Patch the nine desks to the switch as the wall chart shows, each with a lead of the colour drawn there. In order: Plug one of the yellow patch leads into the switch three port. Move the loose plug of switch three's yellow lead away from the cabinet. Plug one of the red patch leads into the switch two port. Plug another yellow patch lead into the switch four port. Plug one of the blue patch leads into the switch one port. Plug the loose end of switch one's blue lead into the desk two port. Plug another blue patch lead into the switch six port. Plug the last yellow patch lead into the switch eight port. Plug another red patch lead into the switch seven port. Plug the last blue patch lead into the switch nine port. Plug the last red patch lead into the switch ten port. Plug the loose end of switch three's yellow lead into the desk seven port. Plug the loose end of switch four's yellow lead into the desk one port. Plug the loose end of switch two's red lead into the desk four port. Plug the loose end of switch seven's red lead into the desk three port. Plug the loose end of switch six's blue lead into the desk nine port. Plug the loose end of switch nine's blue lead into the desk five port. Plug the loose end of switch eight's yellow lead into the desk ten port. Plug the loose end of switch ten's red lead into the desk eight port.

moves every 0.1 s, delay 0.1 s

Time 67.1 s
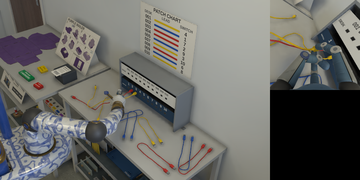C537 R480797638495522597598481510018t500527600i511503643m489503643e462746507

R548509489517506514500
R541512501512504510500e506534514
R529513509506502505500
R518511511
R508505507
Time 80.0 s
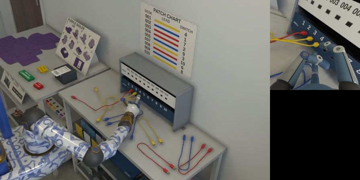C537 R503800632521501598598499479031t500528601i519511647m482510647e457778501

R490490473493478492500e510423510
R487492482491472490500
R486494488491470489500e513446541
R486494490492469488500e511455549
R486493491493469486500e510465554
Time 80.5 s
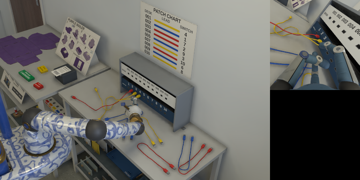C537 R496796620479514597596482523031t500528603i519511647m482510647e462744508

R485493492494469486500e507475553
R485493492495469486500e505483552
R485493493497469485500e502487550
R484493493499469485500e499490548
R483493493500470485500e498491547
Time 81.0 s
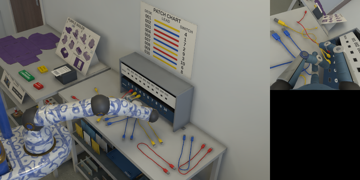C537 R487794614438532571562464570031t500528603i518511647m482510647e465731534

R483494493501469485500e494492543
R483494493502469485500e494493535
R483494493503470486500e492491532
R483494493505470486500e488487533
R483495496506469486500e486486533
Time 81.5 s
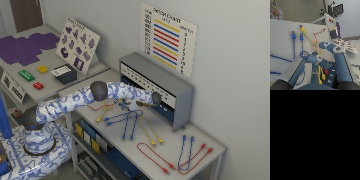C537 R478791609420550534507451587031t500528603i518511647m482510647e462726554

R483495499507470487500e483484533
R484496504508470488500e480485536
R485498509509471489500e479488536
R487501513510471490500e478491535
R489504513511471491500e478494533
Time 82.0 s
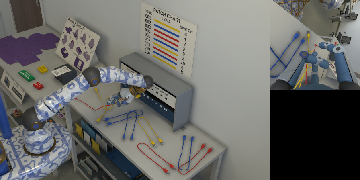C537 R470790609424565501452443567031t500528603i518511647m482510647e452718572

R491509511512471492500e479497531
R494513509513472493500e480499528
R496516507514472494500e481500526
R496518506514473496500e481502524
R497519506514473497500e482504522
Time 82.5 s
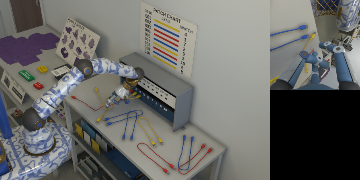C537 R467797613438576482422440517031t500528603i518511647m482510647e441716587

R497519505514473498500e483505521
R497519504513476499500e486505518
R498521504511479500500e489509516
R499523502507486501500e493513514
R500521501504493500500e496514513
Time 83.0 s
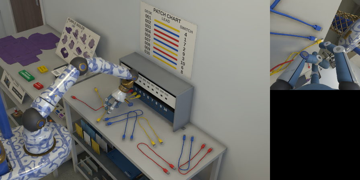C537 R466808616447582476424442469031t500528603i518511647m482510647e433720598

R500513500
hold
hold
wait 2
R500500500
R499502498
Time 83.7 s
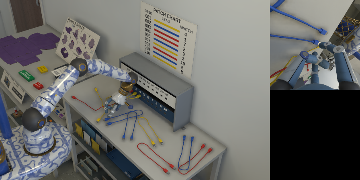C537 R466813616448582476425443465031t500528603i518511647m482510647e432724601

R497504495
R497508494500499500500e495505507
R499513496e496511509
R500515498
R500511499
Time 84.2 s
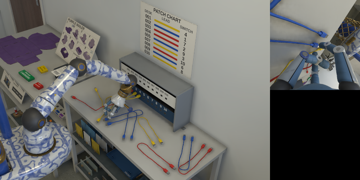C537 R465816614448582476426443465031t500528603i518511647m482510647e431726603

R500506500
hold
hold
hold
hold
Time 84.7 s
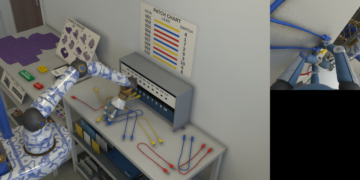C537 R465820614448582476426443465031t500528603i518511647m482510647e431728604

Ri491495499m510495498
Ri487492493m513493493
Ri487492493m513493493
Ri487493492m513493492
Ri486496492m514496492
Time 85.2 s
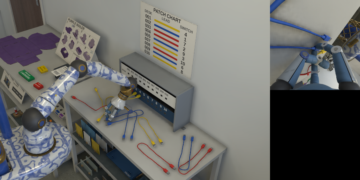C537 R465820614448582476426443465021t500528603i513504644m488504644e431727604

Ri485498492m515498492
Rt500500499
hold
Rm515499493
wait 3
R500488500
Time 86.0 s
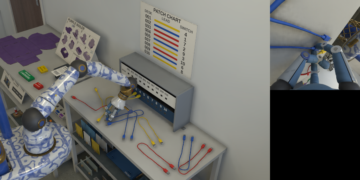C537 R465820614448582476426443465020t500528602i513503643m488503643e431727604

R500477501500502500500
R502471507500511500500
R505472513500520501500
R507477518500526501500
R508482520500529500500
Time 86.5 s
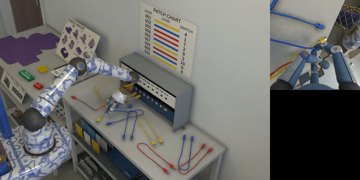C537 R466808618445582486420443480020t500528602i513503643m488503643e431722601

R507485521501531500500
R507486521501531500500
R506487519501531501500
R506489517501531500500
R505492514501531500500
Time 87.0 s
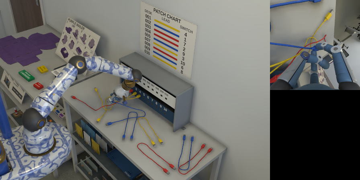C537 R470800630446582518422443527020t500528602i513503643m488503643e432718597

R503493513501531500500
R502495511500531500500
R502497509500531500500
R502498508500531500500
R502497508500531500500
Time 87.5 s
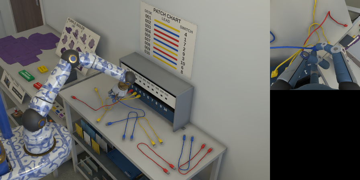C537 R472798637465582545450443565020t500528602i513503643m488503643e425708595

R501497508500531499500
R501497509500530499500
R501497509500530500500
R501497510500531500500
R501497510500531500500e471490502
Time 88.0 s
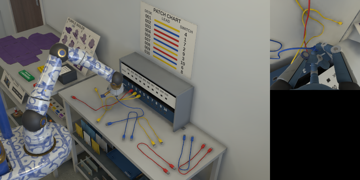C537 R474796643495582557493443582020t500528602i512503643m488503643e412699594

R501497510500531499500e470492504
R501497510500530499500e471494504
R500498511500531500500
R502498512500531500500
R504499513500530500500
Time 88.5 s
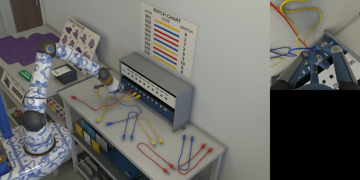C537 R475795648527583550540444572020t500528602i512503643m488503643e398695595

R509503517500526499500
R515508521500520499500
R517511520500512500500
R516511515
R510507507
